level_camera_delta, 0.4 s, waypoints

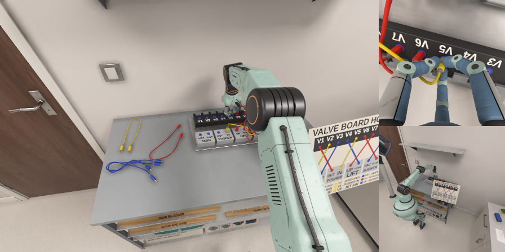R 220 595 651, 14 98 11, -98 12 17, 6, tips 0 -11 146, 10 4 145, -10 7 146. Base. Camera 1523, 0 73 68, 100 0 0

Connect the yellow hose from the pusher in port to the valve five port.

R501505500499500500512t500523486i474487480m528482478 B500500500
